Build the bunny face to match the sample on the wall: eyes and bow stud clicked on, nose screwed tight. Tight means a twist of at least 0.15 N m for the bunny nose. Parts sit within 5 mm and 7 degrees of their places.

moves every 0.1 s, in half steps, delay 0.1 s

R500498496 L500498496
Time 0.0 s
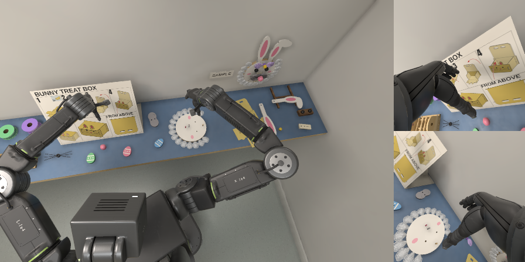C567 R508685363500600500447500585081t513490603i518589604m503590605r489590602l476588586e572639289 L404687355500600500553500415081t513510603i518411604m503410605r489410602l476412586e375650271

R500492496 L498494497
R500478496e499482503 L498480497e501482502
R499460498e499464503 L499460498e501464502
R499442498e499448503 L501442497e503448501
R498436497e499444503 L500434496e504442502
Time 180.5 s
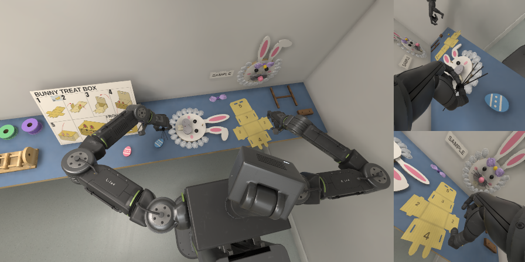C567 R611715362500600500479500598032t513509591i513569591m505537562r491534556l482532550e673668287 L479728355500600499402500481006t516475591i516450592m505463553r491464547l482465543e426663291

B509452499
B508457499
B507463499
B506469500
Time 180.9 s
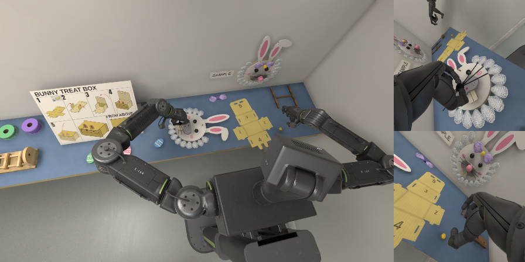C567 R628715369500600500479500598032t513509591i513569591m505537562r491534556l482532550e687668293 L496727362500600499402500481006t516475591i516450592m505463553r491464547l482465543e439663297

B505475500
B504482500
B503488500
hold
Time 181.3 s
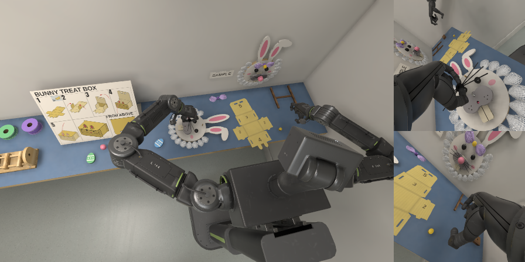C567 R638715373500600500479500598032t513509591i513569591m505537562r491534556l482532550e697668297 L506727366500600499402500481006t516475591i516450592m505463553r491464547l482465543e450663302

hold
hold
hold
hold
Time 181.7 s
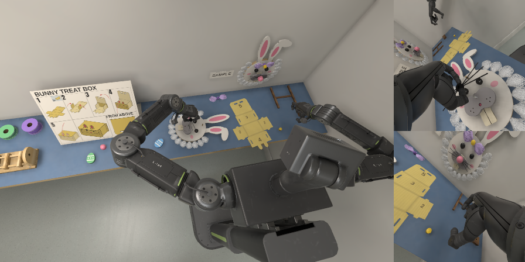C567 R639715374500600501479500598032t513509591i513569591m505537562r491534556l482532550e698668298 L507728367500600499402500481006t516475591i516450592m505463553r491464547l482465543e451663302

hold
L494520499501498497500
L488542496502494496500
L485560495502494496500
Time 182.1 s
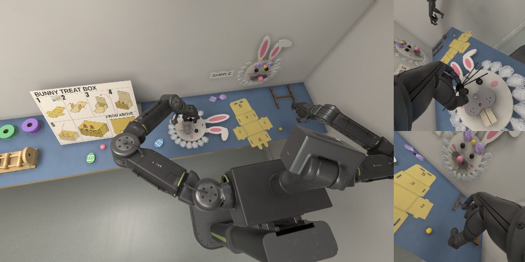C567 R639715374500600500479500598032t513509591i513569591m505537562r491534556l482532550e698668298 L507729367501600500402501481006t516475591i516450592m505463553r491464547l482465543e451665302

L488562496502494496500
L493546497
hold
hold
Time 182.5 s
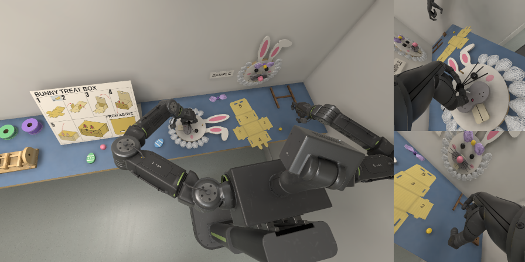C567 R639715374500600500479500598032t513509591i513569591m505537562r491534556l482532550e698668298 L505737367503600501403503478006t516475591i516450592m505463553r491464547l482465543e451669302

hold
hold
hold
L498500497502502499500
L498504497504506500500
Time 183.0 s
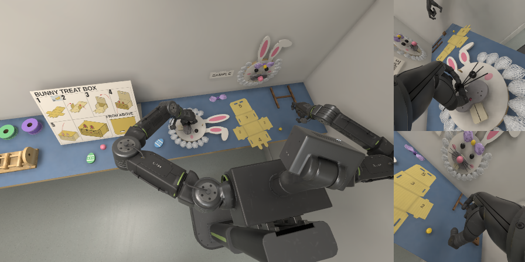C567 R639715374500600500479500598032t513509591i513569591m505537562r491534556l482532550e698668298 L505738367503600501402503478006t516475591i516450592m505463553r491464547l482465543e451669302

L498508497507510500500
L498510497507510500500
L498512497
L499514498
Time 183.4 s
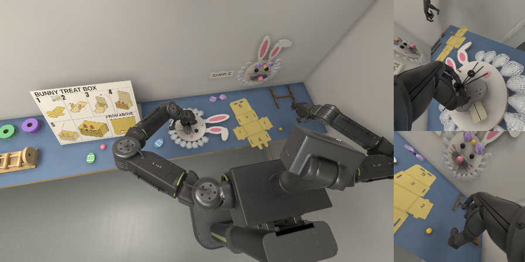C567 R639715374500600500479500598032t513509591i513569591m505537562r491534556l482532550e698668298 L505739367503600504402504482006t516475591i516450592m505463553r491464547l482465543e451670301

L499514498
L499514498
L499514498
L499514498
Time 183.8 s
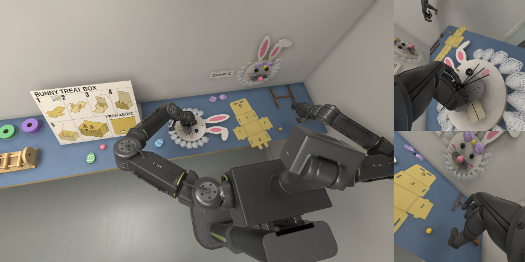C567 R639715374500600500479500598032t513509591i513569591m505537562r491534556l482532550e698668298 L505742367503600504401504483006t516475591i516450592m505463553r491464547l482465543e451671301

L499516498
L499516498
L499512498e503502505
Le502498503
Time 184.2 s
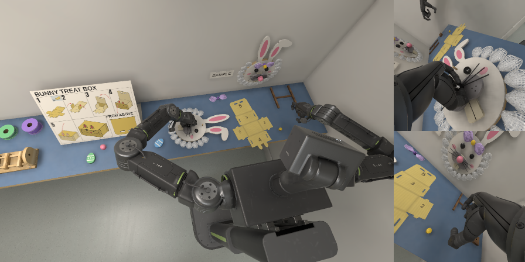C567 R639715374500600500479500598032t513509591i513569591m505537562r491534556l482532550e698668298 L505744367503600504402504483006t516475590i516450592m505463553r491464547l482465543e451672302

L499498498
hold
hold
hold
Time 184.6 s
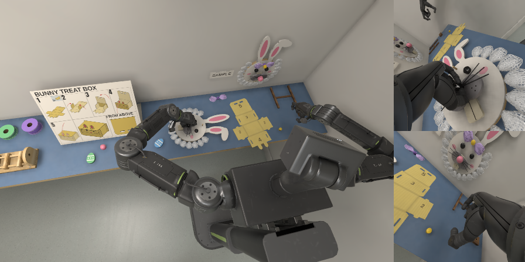C567 R639715374500600500479500598032t513509591i513569591m505537562r491534556l482532550e698668298 L505744367503600504401504483006t516475591i516450592m505463553r491464547l482465543e452672302

hold
hold
L500500496t500496499i500506497
Lt500499500i500502499
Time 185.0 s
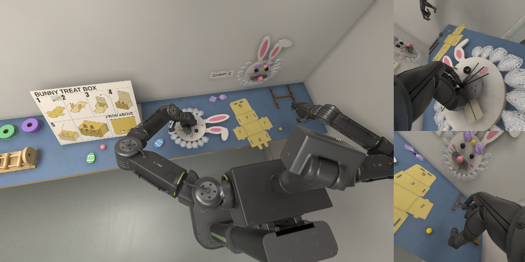C567 R639715374500600500479500598032t513509591i513569591m505537562r491534556l482532550e698668298 L505744367503600504402504483006t516475591i516450592m505463553r491464547l482465543e452672302

Lt500501500i500499500
hold
L499500498t500502500i500498500
L499500498500502500500t500503500i500497500
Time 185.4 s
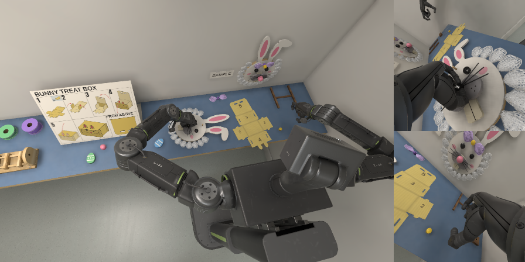C567 R639715374500600500479500598032t513509591i513569591m505537562r491534556l482532550e698668298 L505744367503600504402504483008t516476591i516449592m505463553r491464547l482465543e451672302

Lt500507501i500492500m500500501r500501501l500501501
L499498498500500500500t499507501i499493500m500501505r500500503l500500502
L499492498t498506500i498496500m500500505r500501504l500501503
L499484498m500500505r501503504l501502503
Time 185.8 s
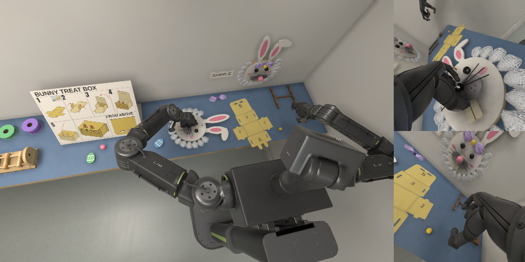C567 R639715374500600500479500598032t513509591i513569591m505537562r491534556l482532550e698668298 L505744367503600504401504483018t515483591i515442592m505463557r491464549l481465545e451672302

L499470498t498500500m500500505r500502505l501502504
L501458497t500496500r500501504
L501446497l500500502
L502440499m500500501r500500502l500500502
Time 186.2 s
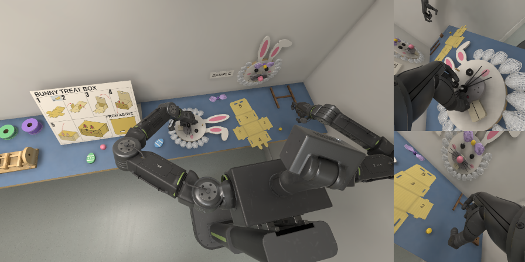C567 R639715374500600500479500598032t513509591i513569591m505537562r491534556l482532550e698668298 L505739367503600504402504483016t514481591i514442592m505463562r491466554l482467549e451670301

L501452497
hold
hold
hold
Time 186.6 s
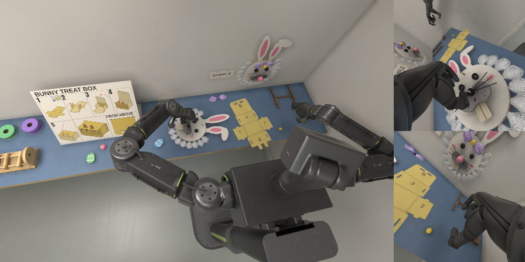C567 R639715374500600500479500598032t513509591i513569591m505537562r491534556l482532550e698668298 L505733366503600504401504483014t514480591i514442592m505463562r492466556l482467550e450667300

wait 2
Lt500500501i500499501m500500501
Lt500505507i500493508m499499510
Lt500516513i501481513m499489528
Lt501525512i503474511m499465540
Lt499526506i505478504m501454533
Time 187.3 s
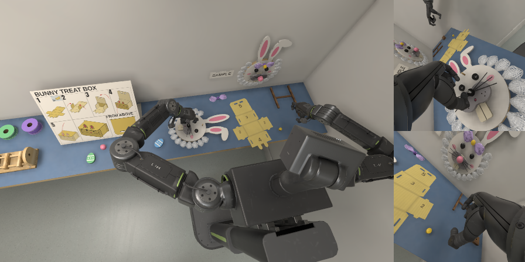C567 R639715374500600500479500598032t513509591i513569591m505537562r491534556l482532550e698668298 L505733366503600504401504483032t514489601i514429603m504460581r492466556l482467550e450667300

Lt498517500i503490500m501458516
Li503495499m501475502
hold
hold
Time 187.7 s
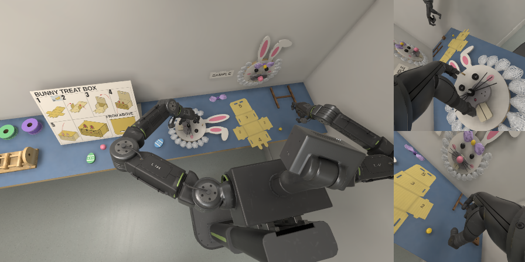C567 R639715374500600500479500598032t513509591i513569591m505537562r491534556l482532550e698668298 L505733366503600504401504483081t513509603i518412605m505415606r492466556l482467550e450667300

Li501500500m500498500
hold
Ri500501500
Rt513507503i500505502m500500505r500500501
Rt534523501i502525504m498509526r500500514l500499503
Rt545541492i506540498m497545543r497523541l497507525
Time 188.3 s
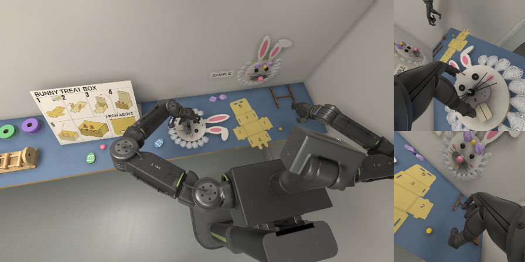C567 R639715374500600500479500598030t519511593i513572593m505536565r491533556l482532550e698668298 L505733366503600504401504483081t512510603i520411604m505410605r492466556l482467550e450667300

Rt536555478i506542489m498582526r493566539l489536538
Rt509557470i506523490m500584498r494583515l484563523
Rt489543475i505510493r497565491l484561501
Rt488523485i504505495m501512491l495540485
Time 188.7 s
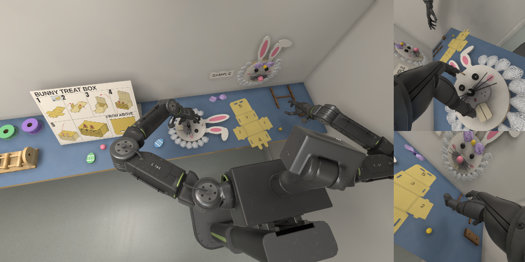C567 R639715374500600500479500598033t562571571i519616586m503619596r485601597l468576588e698668298 L505733366503600504401504483081t512510603i520411604m505410605r492466556l482467550e450667300

Rt493506498i503501500m500493505r500509493l500512492
Rt495494509i502492508m500453518r501483510l501498502
Rt489487515i502479516m501419495r504436510l506464513
Rt481484514i502479515m501420462r506415478l513436494
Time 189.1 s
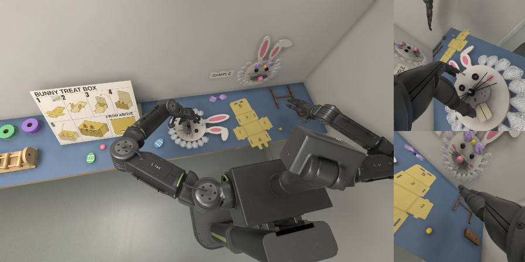C567 R639715374500600500479500598012t549582568i523614588m504599605r486608593l467596578e698668298 L505733366503600504401504483081t512510603i520411604m505410605r492466556l482467550e450667300

Rt480487508i501483510m500453448r505436454l514439468
Rt486492504i500491505m500488463r502474452l514467461
Rt494498499i500495502l506494473
Rt499498500m500500496l500500491
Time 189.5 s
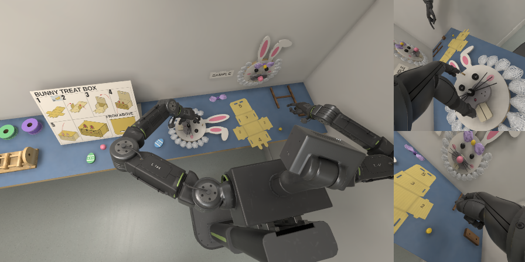C567 R639715374500600500479500598000t528567580i524594602m505534556r492531553l482531552e698668298 L505733366503600504401504483081t512510603i520411604m505410605r492466556l482467550e450667300

Rt500498500l500501496
Rt500498501l500500498
hold
Rl500500499
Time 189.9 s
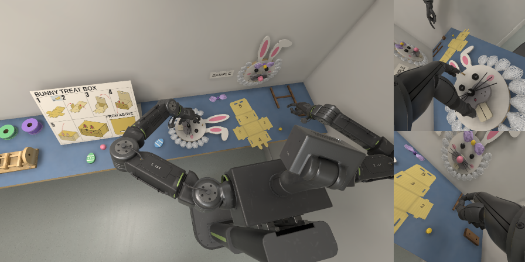C567 R639715374500600500479500598000t528566579i524592602m505534554r491531549l482531546e698668298 L505733366503600504401504483081t512510603i520411604m505410605r492466556l482467550e450667300

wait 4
R471504502500490500500 L491472496500496500500
R439508505500478500500 L477452493500490500500t500492501i500505501m500503500
R406514509500464500500 L451452486500476500500t500486501i500510501m500509500
R384516511500456500500 L424470479500464500500t500483501i500514501m500512500
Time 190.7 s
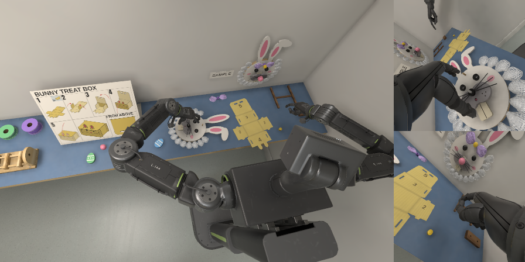C567 R636716374500600500475500597000t528566579i524592602m505534554r491531549l481531546e698667301 L504730366503600504402504482081t512509603i520412605m505411605r492466556l482467550e449666299

R373518511500452500500 L406490474498456501500t500486501i500512500m500512500
R365520511500450500500 L397500470498452501500t500493500i500511500m500512500
R365520511501450502500 L396506468498450501500t500494500i500510500m500512500
R365520511499450503500e430470626 L396508468498450501500t500495500i500504500m500505500
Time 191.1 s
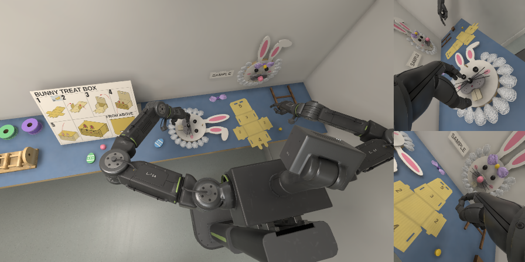C567 R618718376501600500453500588000t528566579i524592602m505534554r491531549l481531546e693662318 L491727363502600504408503462053t512492605i520428605m505425605r492466556l482467550e445665287

R366520512499450503500e421470622 L394508469498450501500i500504500m500505500e486496421
R366520512501450502500e411472619 L394510469498450501500i500501500m500501500e488494427
R366520512501448502500 L395508471500450500500t501494499i500504499m500504499r500500498l500500498
R365520513501448502500 L397510470500450500500t500501500i500501500m500501500r500499500l501500500
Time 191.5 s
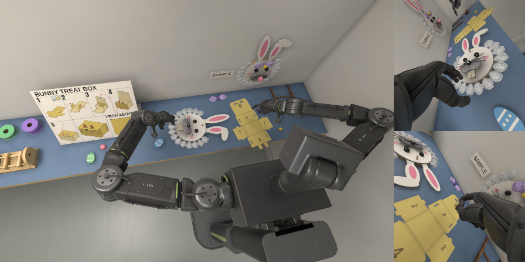C567 R594722378501600500429500570000t528566579i524592602m505534554r491531549l481531546e678656342 L473728357500600504423503436041t512487605i520434606m505432605r492466556l482467550e442664271

R365520513501448502500 L396510468498450501500t500501500m500502500r500499500
R365520513501450502500 L394508469498450501500r500500501l500500501
R366518512501450502500e376492577 L396508468498450501500
R366518512501450502500e372494568 L397508470498450501500
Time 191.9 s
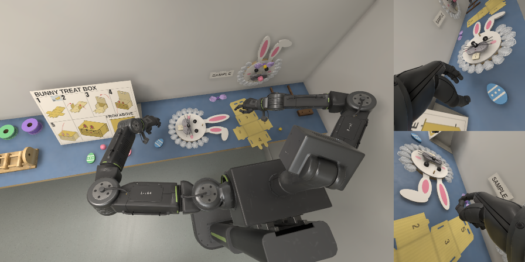C567 R573726380501600500412501548000t528566579i524592602m505534554r491531549l481531546e660655355 L456730353500600503443502418040t513487604i520435606m505434605r492466555l482467550e442665262

R366518512501450502500 L397508470498450501500
R366518512501450502500 L397508470500450500500
R366518515501450502500 L395508471500450500500
R366518515499450503500 L397508470500450500500
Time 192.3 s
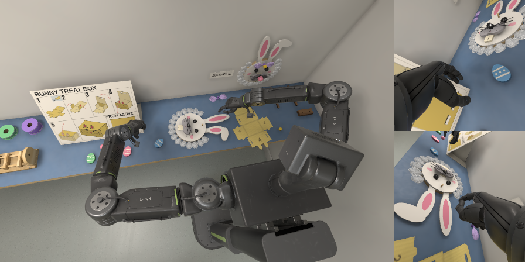C567 R555729381502600500403502526000t528566579i524592602m505534554r491531549l481531546e644655362 L442731348499600502464502407040t513487604i520435606m505435605r492466556l482467550e443665257

R367520514500450504500 L397508470498448501500
R372520514500452504500 L397508470498450501500
R390526509500458504500 L397506470498450501500
R413528507499466503500 L397506470500450500500
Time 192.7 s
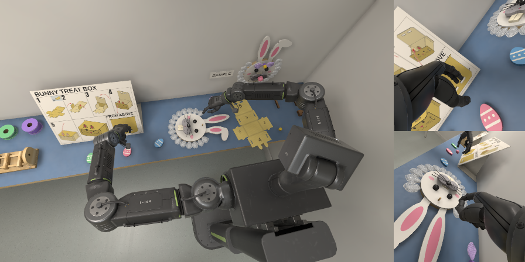C567 R532732384501600500400501497000t528566579i524592602m505534554r491531549l481531546e620668365 L424733343499600501494501400040t513487604i520435606m505435605r492466556l482467550e443665253

R446524503501478502500e431538491 L397506470500450500500
R472514501 L397506470500448500500
L398508469498450501500
L402508471498452501500
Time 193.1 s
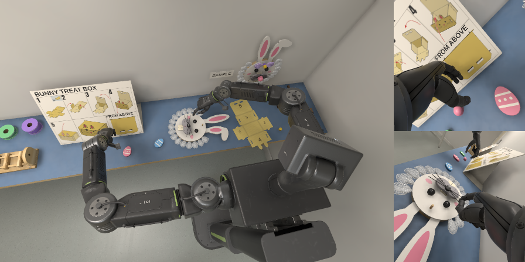C567 R523736384501600500401501485000t528566579i524592602m505534554r491531549l481531546e612672364 L409735339500600501518501402040t513487604i520435606m505435605r492466556l482467550e443665253

L414516476498458501500
L432522481500466500500
L457520487501478502500
L479512492499488503500
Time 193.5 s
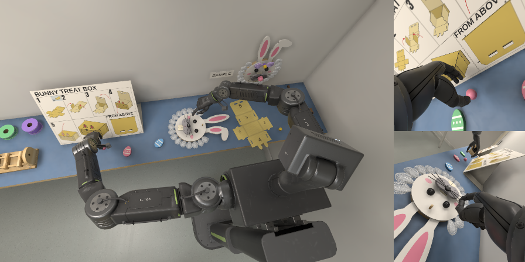C567 R522736385501600500401501484000t528566579i524592602m505534554r491531549l481531546e612672364 L395737335501600500541500409040t513487604i520435606m505435605r492466556l482467550e443665256

hold
L501498497
hold
hold
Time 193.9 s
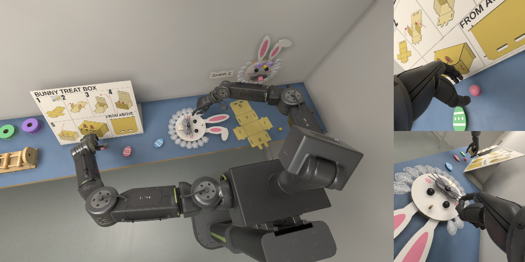C567 R522736385501600500401501484000t528566579i524592602m505534554r491531549l481531546e612672364 L392739334500600500545500411040t513487604i520435606m505435605r492466556l482467550e443666258

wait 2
R504498500 L506496499
R506498499
L506496499
hold
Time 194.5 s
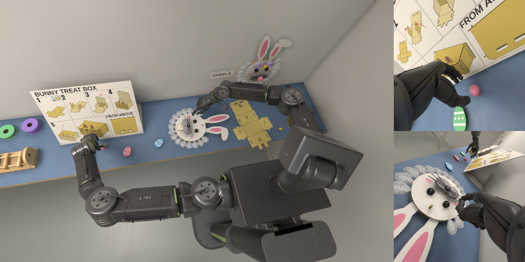C567 R523736385501600500401501484000t528566579i524592602m505534554r491531549l481531546e612672364 L392739334500600500545500411040t513487604i520435606m505435605r492466556l482467550e443666257

hold
hold
L508510502502500499500
L514522503
L517534504
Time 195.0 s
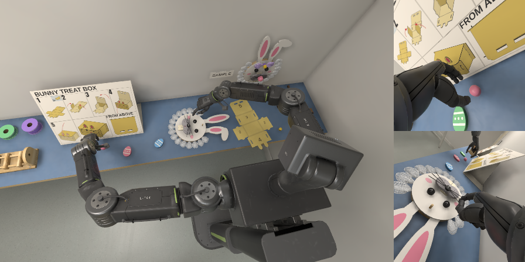C567 R523736385501600500401501484000t528566579i524592602m505534554r491531549l481531546e612672364 L393739334500600500545500411040t513487604i520435606m505435605r492466556l482467550e443666258

L515538502
L511536503
L507534500
L504528500
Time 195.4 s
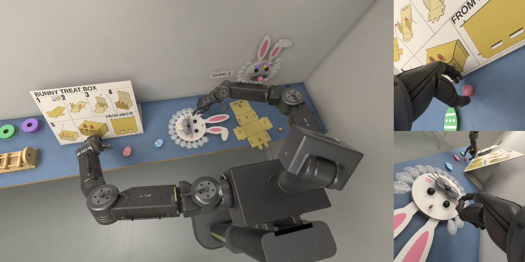C567 R523736385501600500401501484000t528566579i524592602m505534554r491531549l481531546e612672364 L394745335500600500545500411040t513487604i520435606m505435605r492466556l482467550e443667259

L503522498
L503514498
hold
hold
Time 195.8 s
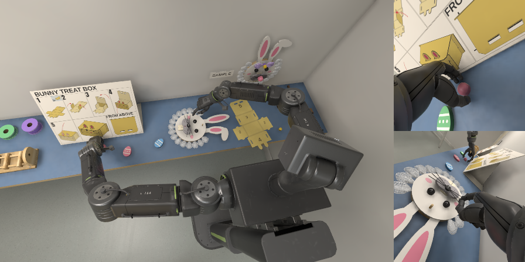C567 R523736385501600500401501484000t528566579i524592602m505534554r491531549l481531546e612672364 L394749335500600501545500411040t513487604i520435606m505435605r492466556l482467550e442668262

hold
hold
Lt500495500i500505500m500505500
hold
Lt500495500i500506500
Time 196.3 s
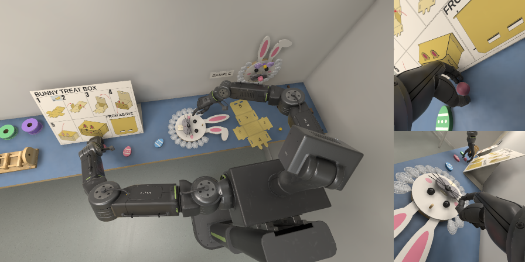C567 R523736385501600500401501484000t528566579i524592602m505534554r491531549l481531546e612672364 L394749335500600500545500411036t513485605i520437606m505437605r492466556l482467550e442668262

Lt500496500i500506500m500505500
Lt500496500i500506500
Lt500496500i500506500m500505500
Lt500496500i500506500m500505500
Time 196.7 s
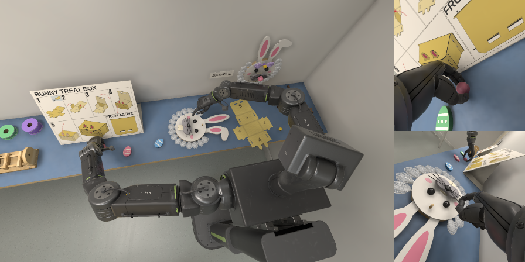C567 R523736385501600500401501484000t528566579i524592602m505534554r491531549l481531546e612672364 L394749335500600500545500411025t513480605i520444606m505442605r492466556l482467550e442668262

Lt499500500i500501500m500505500
Lt500496499i500503499m500501499
Lt501488497i499505498m500503498r500500498l501500499
Lt502482495i499508497m500505497l501500498
